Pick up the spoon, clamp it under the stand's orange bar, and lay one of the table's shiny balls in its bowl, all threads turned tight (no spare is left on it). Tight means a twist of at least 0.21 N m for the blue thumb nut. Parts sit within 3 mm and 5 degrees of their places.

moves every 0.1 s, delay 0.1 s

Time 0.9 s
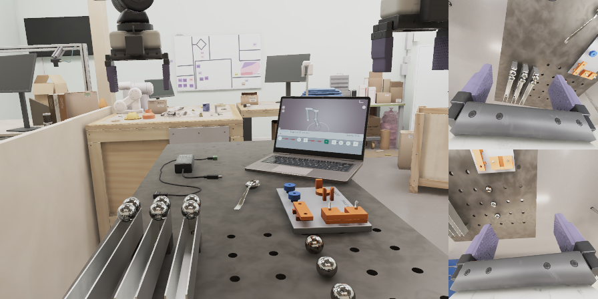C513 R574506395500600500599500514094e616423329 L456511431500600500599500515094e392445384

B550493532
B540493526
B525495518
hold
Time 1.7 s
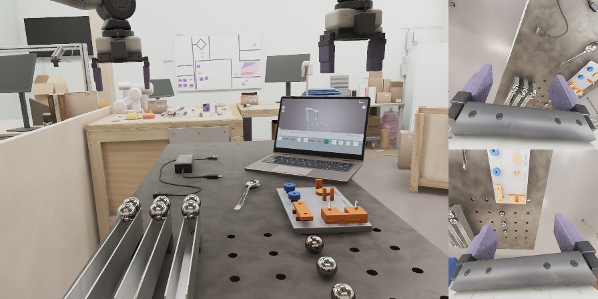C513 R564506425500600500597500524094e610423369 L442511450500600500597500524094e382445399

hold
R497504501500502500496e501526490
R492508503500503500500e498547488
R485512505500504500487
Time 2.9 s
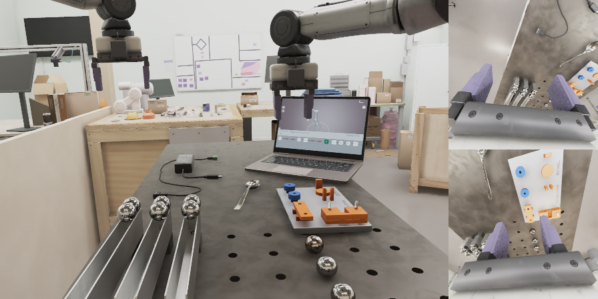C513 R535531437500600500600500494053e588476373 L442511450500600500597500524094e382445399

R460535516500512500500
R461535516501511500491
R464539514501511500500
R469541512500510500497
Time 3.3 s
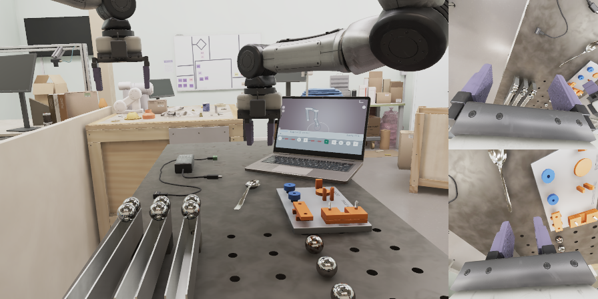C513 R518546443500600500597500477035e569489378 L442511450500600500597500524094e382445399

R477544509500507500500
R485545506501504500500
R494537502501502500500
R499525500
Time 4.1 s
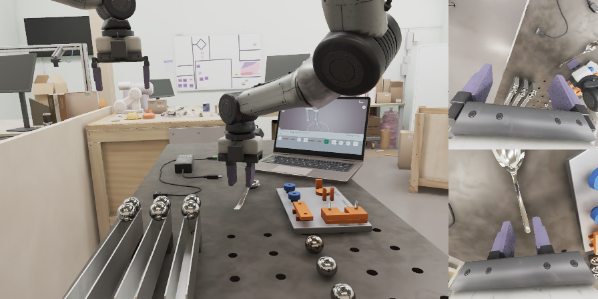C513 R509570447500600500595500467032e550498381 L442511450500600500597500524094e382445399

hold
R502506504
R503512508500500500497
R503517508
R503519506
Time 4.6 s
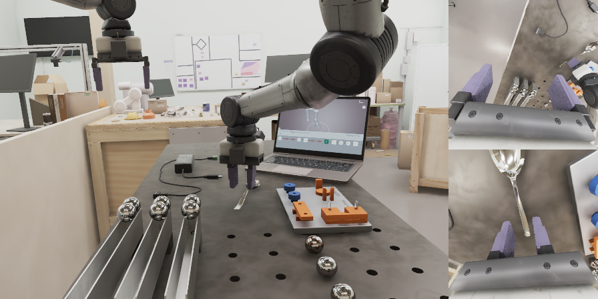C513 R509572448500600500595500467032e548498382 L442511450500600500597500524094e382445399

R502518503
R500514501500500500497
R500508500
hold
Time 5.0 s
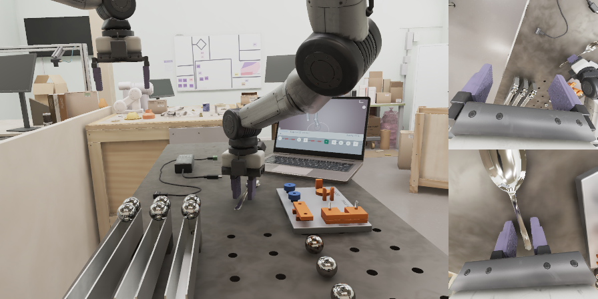C513 R510580450500600500595500467026e544498384 L442511450500600500597500524094e382445399

hold
R500500501500500500474
hold
R500499500
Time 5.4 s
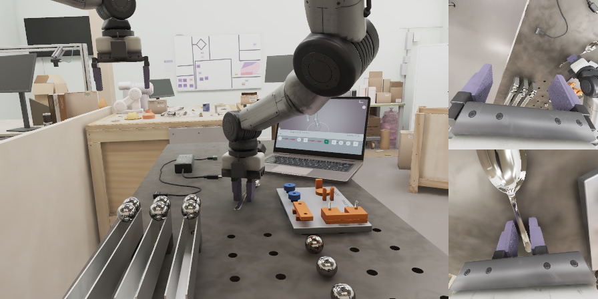C513 R510581450500600500595500467017e543498385 L442511450500600500597500524094e382445399

hold
hold
hold
R500492501
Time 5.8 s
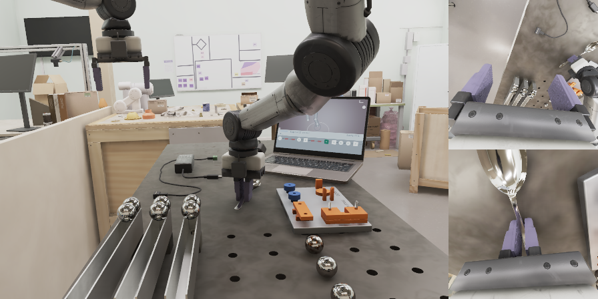C513 R510580450500600500595500467010e543498385 L442511450500600500597500524094e382445399

R500483500
R504471498500499500500
R509465495500498500500
R521469488500496500500
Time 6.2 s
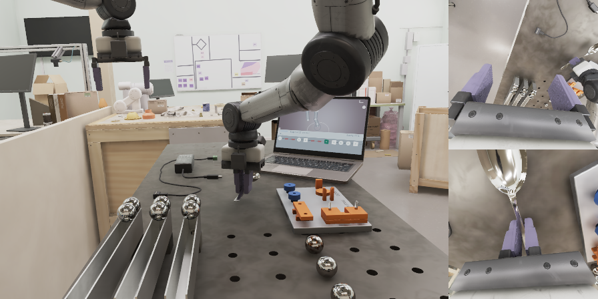C513 R510575450500600500595500467010e548498383 L442511451500600500597500524094e382445399

R532479481500494500500e542489484
R541490476499492500500
R544497475499491500500
R543500475500491500500
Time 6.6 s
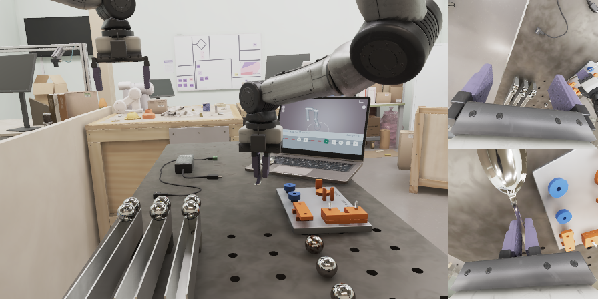C513 R523563443500600500597500476010e564493377 L442511450500600500597500524094e382445399

R543501474500491500500
R543500475500491500500
R543500476500492500500
R541500477500492500500
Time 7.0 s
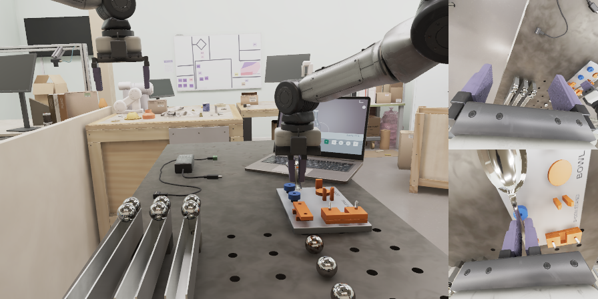C513 R539564433500600500599500488010e580486367 L442511450500600500597500524094e382445399

R536502479500493500500
R524506486500495500500
R512510492
R503508497
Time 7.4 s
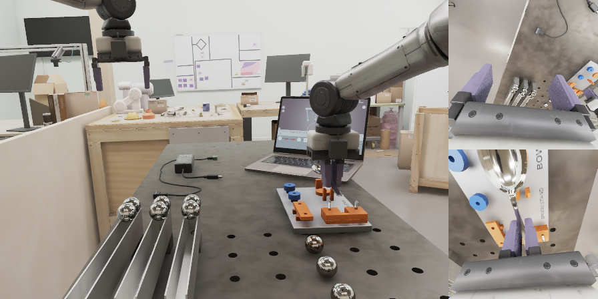C513 R556565424500600500600500499010e590478361 L443511450500600500597500524094e382445399

R501503499
hold
hold
R500508501
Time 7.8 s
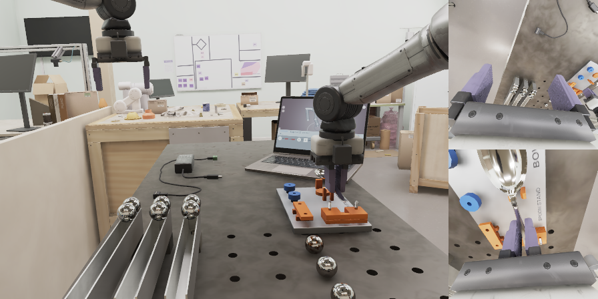C513 R557567423500600500600500500010e590479361 L442511450500600500597500524094e382445399

R501516501
R500518500
R500513500
R500508501500501497500
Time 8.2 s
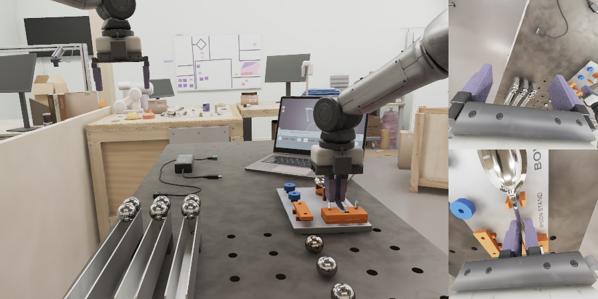C513 R557573423500600500600500500010e587482361 L442511450500600500597500524094e382445399

R501504500500503495500
R501502500500504496500
R501501499500504499512
R500501500500503500500
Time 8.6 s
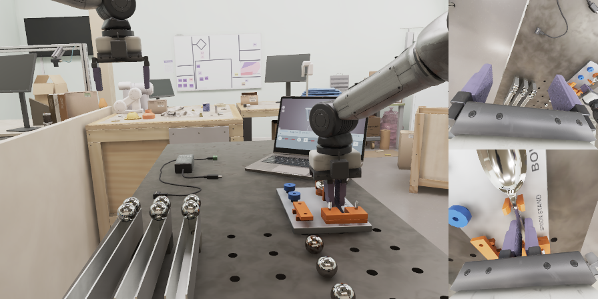C513 R558574423505600500600495496010e585484361 L442511450500600500597500524094e382445399

R500500500
hold
hold
hold
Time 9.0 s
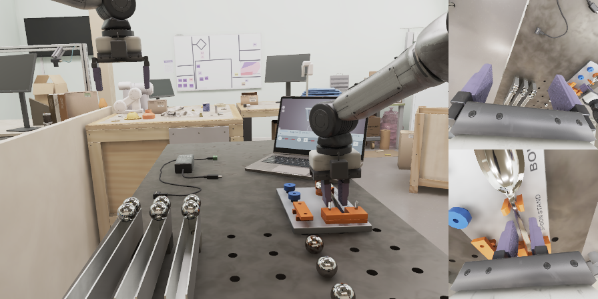C513 R558574423505600500600495494022e585484361 L442511450500600500597500524094e382445399

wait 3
R500493500500500501500
R499486499500500502504
R494479497500500503500
R486477494500499503513
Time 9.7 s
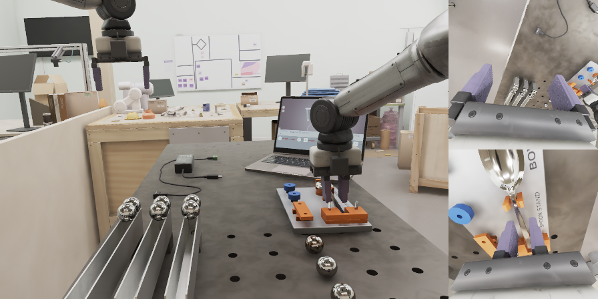C513 R557571423503600500600497494022e587482361 L442511451500600500597500524094e382445399

R474485488500497502500
R465495483500496501510
R463502482500497501500
R468503484500497500500
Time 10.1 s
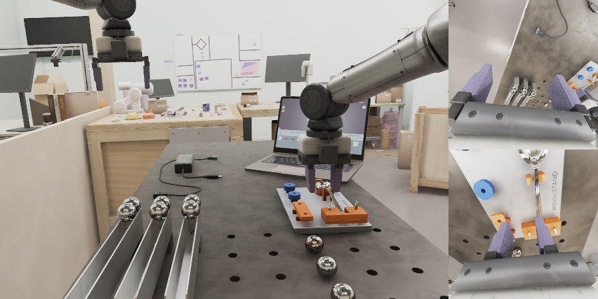C513 R550565419500600500600500496039e588481358 L443511451500600500597500524094e382445399

R480507490
R490510495
R497508499
hold
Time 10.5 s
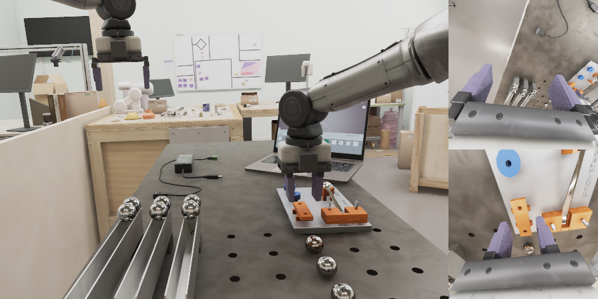C513 R538568414500600500600500500042e584486357 L442511450500600500597500524094e382445399

hold
hold
R501505500
R501511500500499500495
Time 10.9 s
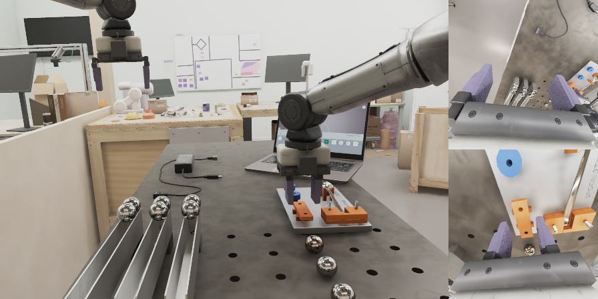C513 R538569414500600500600500500042e584486357 L442511450500600500597500524094e382445399

R500513499
R500511500
R500507500
hold
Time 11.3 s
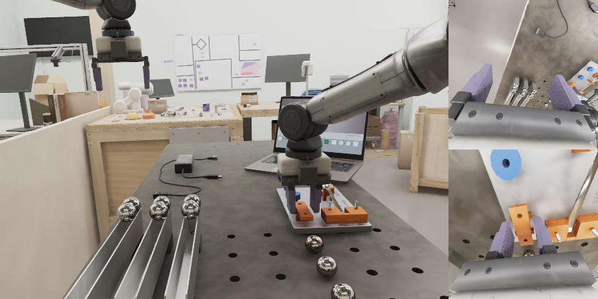C513 R538574413500600500600500501037e582488357 L442511450500600500597500524094e382445399

hold
R500500500500500500478
hold
hold
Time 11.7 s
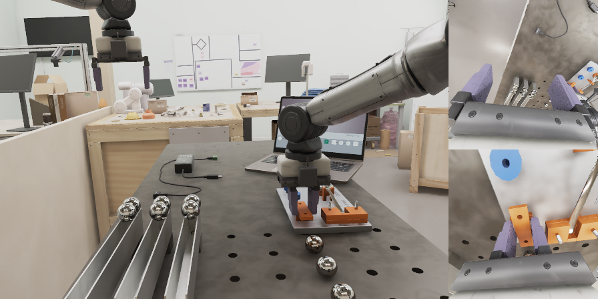C513 R538574413500600500600500501024e582488357 L442511450500600500597500524094e382445399

hold
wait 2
R500491500
R501482500500502500500
R505476500500509500500
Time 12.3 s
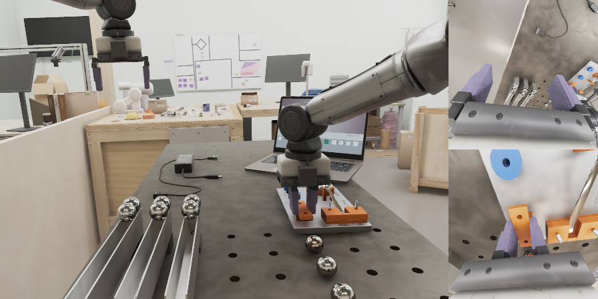C513 R538574413500600500600500501023e582488357 L442511450500600500597500524094e382445399

R508476499500518500500
R511484497500527500500
R514494497500534500500e503499487
R515500496500537500500
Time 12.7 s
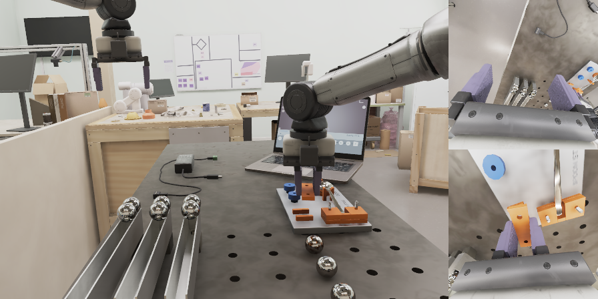C513 R541564413500600500597500476023e586484353 L442511451500600500597500524094e382445399

R516501497500537500500
R516501496500537500500
R516500497500537500500
R515500497500537500500
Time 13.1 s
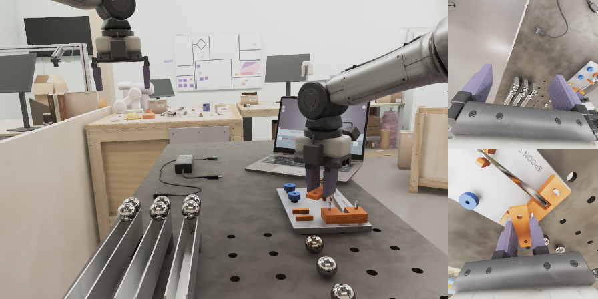C513 R548564412500600500570500429023e586486346 L442511450500600500597500524094e382445399

R515500497500536500500
R514501497500535500500
R513501497500531499500
R509505498500523499500
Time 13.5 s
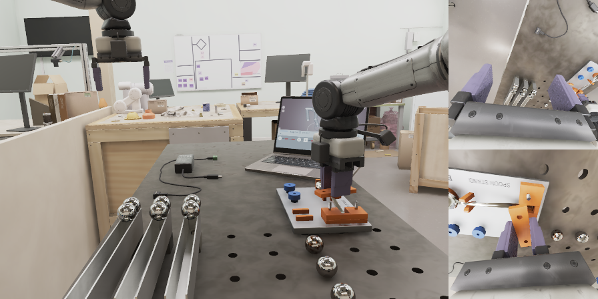C513 R553564410500600500530500405023e582489339 L442511450500600500597500524094e382445399

R506508499500513500500
R503506500
R501502500500501500500
hold
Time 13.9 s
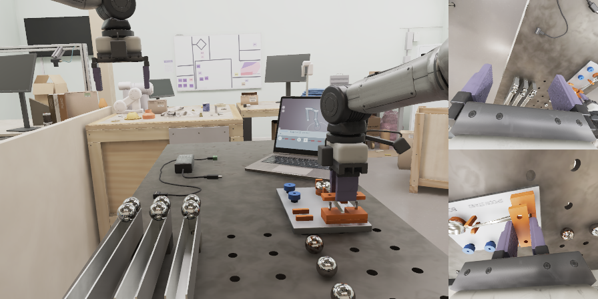C513 R557566410500600500501500400023e579492336 L442511450500600500597500524094e382445399

hold
hold
R500503500
R501506500
R501508500
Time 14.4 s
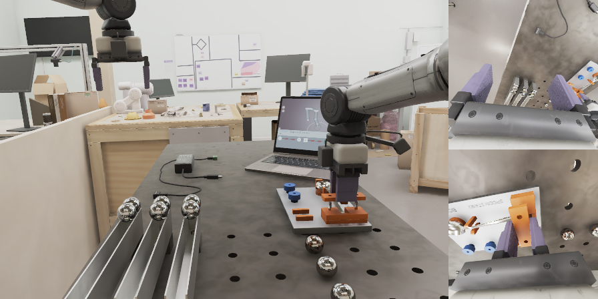C513 R557567410500600500501500400023e579492336 L442511450500600500597500524094e382445399

R500508500
R499509500
R500510500e498501503
R500506501e500500502
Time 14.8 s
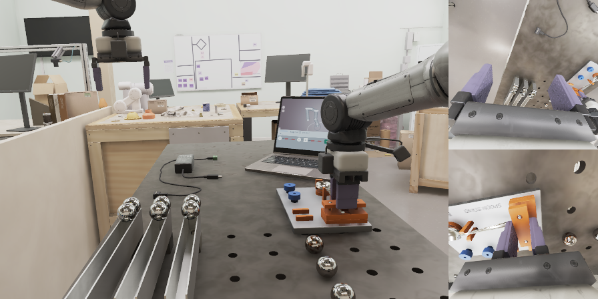C513 R557570410500600499501499400023e577493337 L442511450500600500597500524094e382445399

hold
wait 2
R500500500500500500510
hold
hold
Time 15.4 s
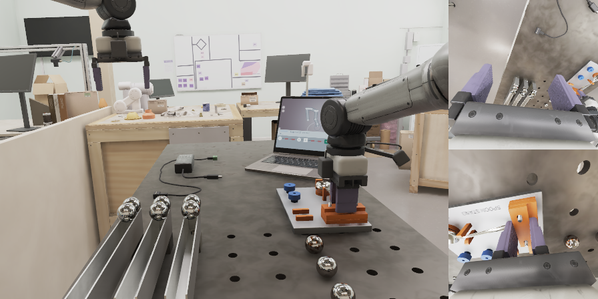C513 R557572410500600500501500400023e577493338 L442511450500600500597500524094e382445399

hold
hold
hold
R500499500
R500491500
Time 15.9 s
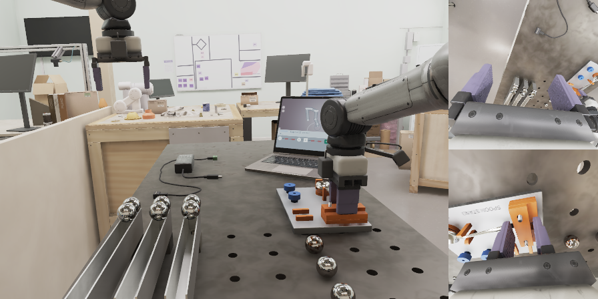C513 R557572410500600500501500400033e577493337 L442511450500600500597500524094e382445399

R500484501500497500500
R495484507500482500500
R490488514500464500504
R486494519500453500500
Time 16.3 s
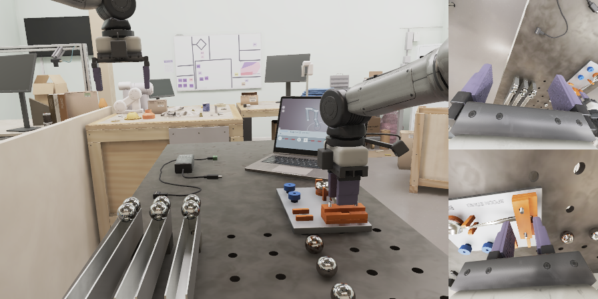C513 R556567411500600500512500401033e580491338 L442511450500600500597500524094e382445399

R486498520500448500505
R485500520500446500500
R486499520500446500500
R485499520500446500500
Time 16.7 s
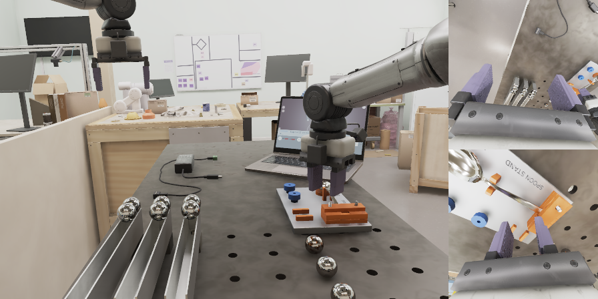C513 R551565418500600500569500427038e584487352 L442511450500600500597500524094e382445399

R485500520500446501504
R485500519500446501500
R485500519500447500500
R486500519500449500500
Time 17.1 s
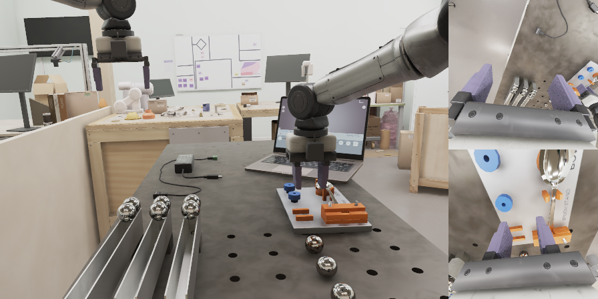C513 R545565426500600500600500499042e583484365 L442511450500600500597500524094e382445399

R487502518500454500500
R491508512500468500500
R495513506500483500500
R498510501500494500500
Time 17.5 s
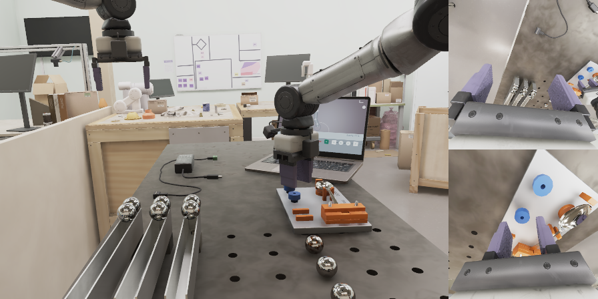C513 R539566434500600500577500564042e580483374 L442511451500600500597500524094e382445399

hold
R500500500500500500500
hold
R500501500
R500505500
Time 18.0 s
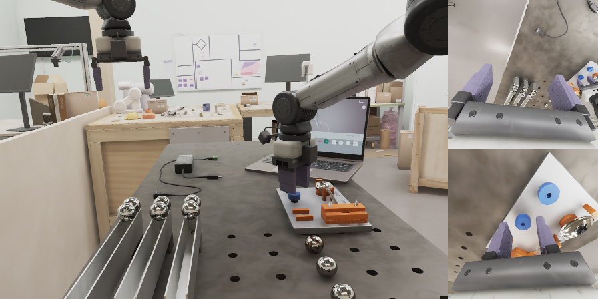C513 R538569435500600500570500571042e578484375 L442511450500600500597500524094e382445399

R500510500500500500495
R500513499
R500511499
R500507500
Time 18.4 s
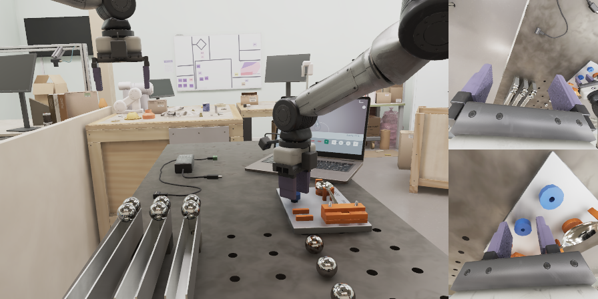C513 R538574435500600500570500571039e576486375 L442511450500600500597500524094e382445399

hold
hold
R500499500500500500481
hold
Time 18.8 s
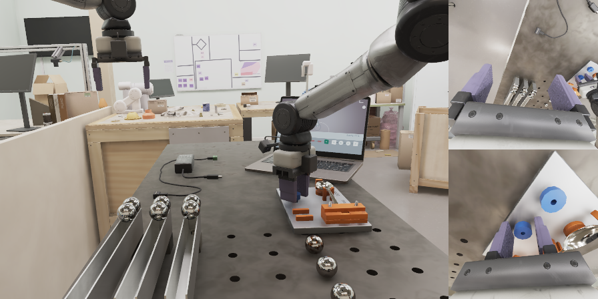C513 R538575435500600500570500571033e575487375 L442511450500600500597500524094e382445399

hold
hold
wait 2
R500491500
R501481499500498500500
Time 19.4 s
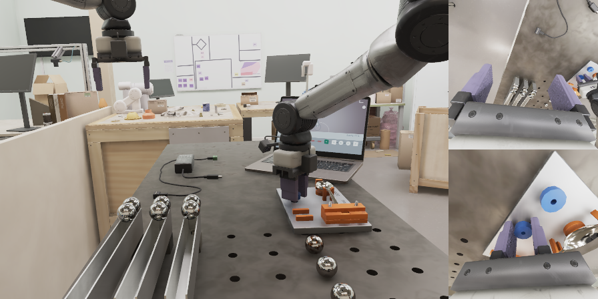C513 R538575435500600500570500571027e575486375 L442511450500600500597500524094e382445399

R505473496500487500500
R508471492500474500500
R513481487500460500500
R516494484500450500500
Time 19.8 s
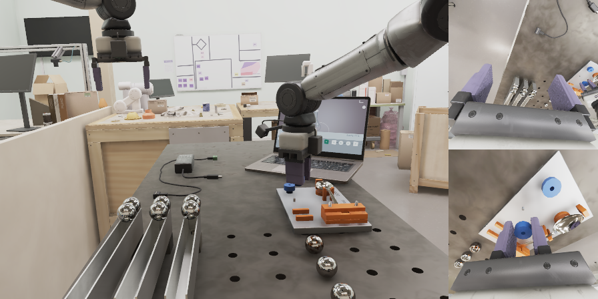C513 R540564433500600500555500583027e583480375 L442511450500600500597500524094e382445399

R517500483499446500500
R518500483499445500500
R518500483500445500500
R517500482500445501500
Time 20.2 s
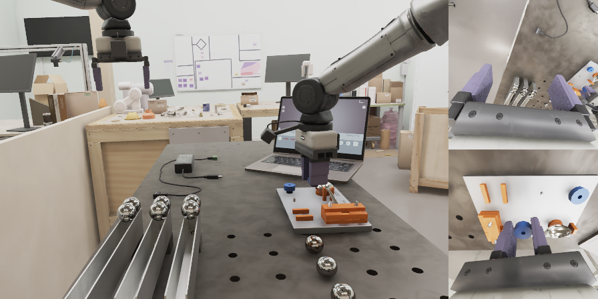C513 R547563426500600500482500598027e591471375 L442511451500600500597500524094e382445399

R517500483500445500500
R518500483500445500500
R518500483500445500500
R518500483499445500500
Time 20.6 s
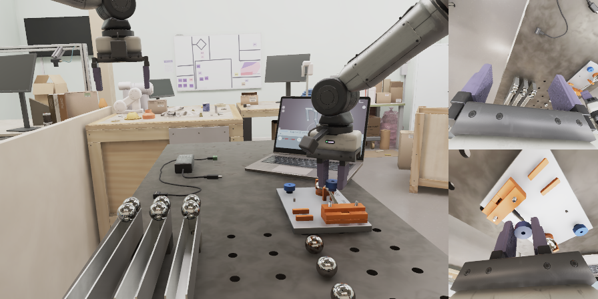C513 R556563418500600500411500545027e597462374 L442511450500600500597500524094e382445399

R517500484499447500500
R515500485500452500500
R511502489500465500500
R507505493500478500500
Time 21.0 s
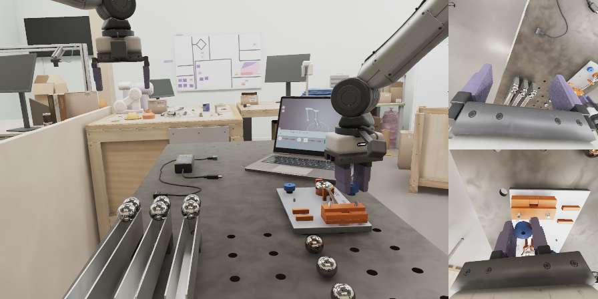C513 R563563411500600500404500473027e600456374 L442511450500600500597500524094e382445399

R503504497500489500500
R501502499
hold
hold
hold
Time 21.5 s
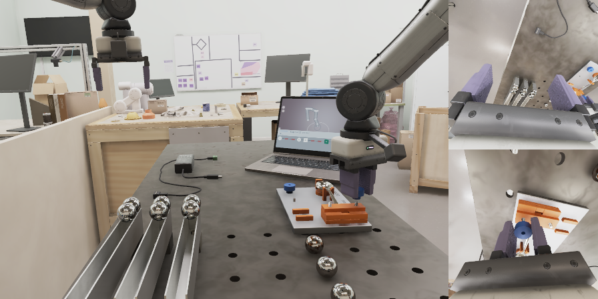C513 R564564410500600500408500460027e601455373 L442511450500600500597500524094e382445399

hold
R500502500
R500505499
R500507499
R500506500
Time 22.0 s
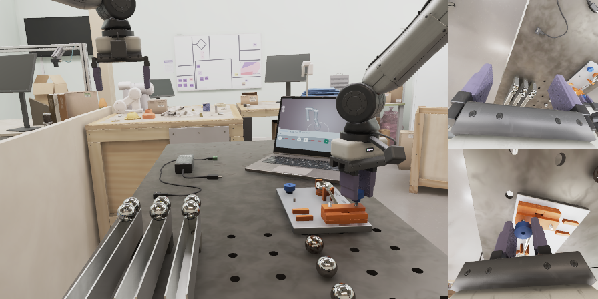C513 R564565410500600500408500460027e600456373 L442511451500600500597500524094e382445399

R501504500
R500501500
hold
hold
R500501500500507500500
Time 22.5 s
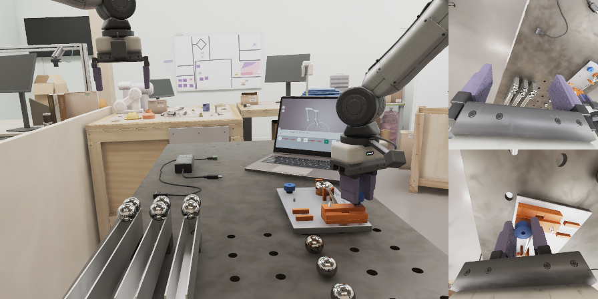C513 R564567410500600500408500460027e600457374 L442511450500600500597500524094e382445399

R500501500500518500500
R500501500500535500500
R500501501500550500500
R500501501500558500500
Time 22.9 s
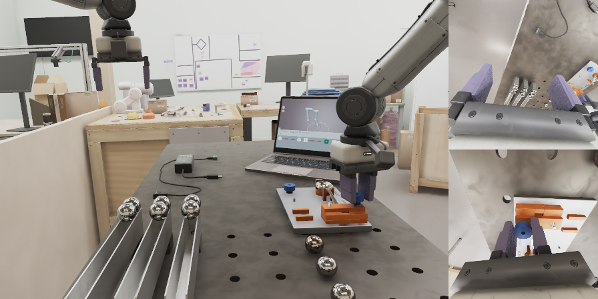C513 R564567410500600500401500486027e600457373 L442511450500600500597500524094e382445399

R500501500500560500500
R500501500500559500500
R500501500500559500500
R500501500500559500500
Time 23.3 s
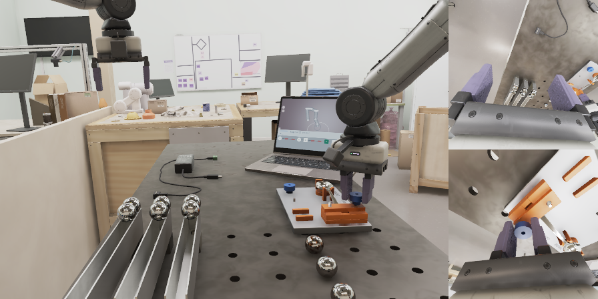C513 R564567410500600500418500557027e600460369 L442511450500600500597500524094e382445399

R500501500500560500500
R500501500500560500500
R500501500500559500500
R500501500500559500500
